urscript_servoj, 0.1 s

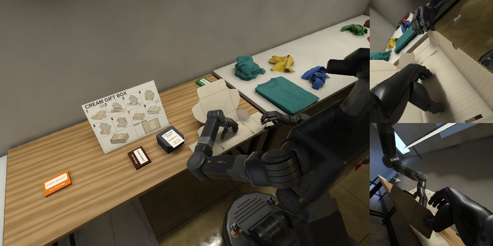R joints -17 28 3 106 128 -55 -99, 343 -165 72, 44 74 -50, 26 43 87, 37, tips 16 20 124, 21 72 126, 4 73 125, -13 72 121, -28 75 110. L joints 51 26 -63 88 78 -65 -44, 437 15 16, 1 -1 -100, 2 100 -1, 84, tips 16 4 124, 21 -94 126, 4 -96 125, -12 -96 122, -27 -95 107. Torso joints 296. Base. Camera -121 620 943, 61 -34 -72, -52 -85 -4
servoj([-0.3016, 0.4874, 0.0557, 1.8573, 2.2368, -0.9594, -1.7263]) # right
rq_move(157) # right
set_thumb([0.016, 0.020, 0.124]) # right
set_index([0.021, 0.072, 0.126]) # right
set_middle([0.004, 0.073, 0.125]) # right
set_ring([-0.013, 0.072, 0.121]) # right
set_little([-0.028, 0.075, 0.110]) # right
servoj([0.8868, 0.4512, -1.0962, 1.5324, 1.3671, -1.1293, -0.7758]) # left
rq_move(33) # left
set_thumb([0.016, 0.004, 0.124]) # left
set_index([0.021, -0.094, 0.126]) # left
set_middle([0.004, -0.096, 0.125]) # left
set_ring([-0.012, -0.096, 0.122]) # left
set_little([-0.027, -0.095, 0.107]) # left
set_torso([0.296])
set_base([0.000, 0.000, 0.0000])

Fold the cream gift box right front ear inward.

servoj([-0.2380, 0.4875, 0.0142, 1.8590, 2.2028, -0.9159, -1.6777]) # right
rq_move(160) # right
set_thumb([0.015, 0.022, 0.124]) # right
set_index([0.021, 0.072, 0.125]) # right
set_middle([0.004, 0.072, 0.125]) # right
servoj([0.8691, 0.4518, -1.1005, 1.5156, 1.3696, -1.1163, -0.8017]) # left
rq_move(73) # left
set_thumb([0.015, -0.001, 0.125]) # left
set_middle([0.004, -0.095, 0.126]) # left
set_little([-0.028, -0.097, 0.106]) # left
set_base([0.000, 0.000, 0.0001])
